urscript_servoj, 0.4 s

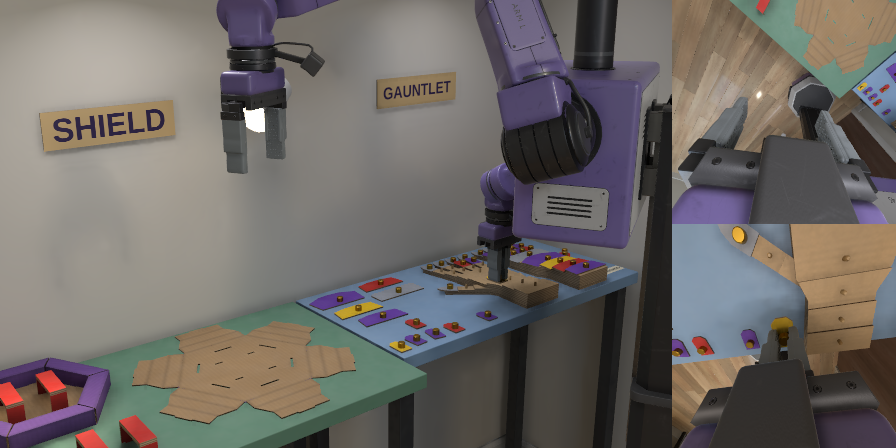R joints 126 104 12 134 -105 -79 92, 270 -336 74, 0 0 -100, -44 -90 0, 14. L joints 162 -15 -35 102 49 -86 -14, 445 383 467, 0 0 -100, 0 -100 0, 94. Torso joints 833. Base. Camera -135 1314 687, 42 -86 -28, -90 -44 -2
servoj([2.1945, 1.8078, 0.2157, 2.3402, -1.8361, -1.3856, 1.6119]) # right
rq_move(216) # right
servoj([2.8188, -0.2700, -0.6183, 1.7785, 0.8599, -1.5070, -0.2434]) # left
rq_move(0) # left
set_torso([0.833])
set_base([0.000, 0.000, 0.0000])

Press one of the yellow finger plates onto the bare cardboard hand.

servoj([2.2583, 1.6344, 0.3106, 2.0489, -1.5434, -1.2803, 1.3260]) # right
rq_move(229) # right
servoj([2.8177, -0.2688, -0.6187, 1.7772, 0.8597, -1.5070, -0.2435]) # left
set_base([0.000, 0.000, 0.0001])
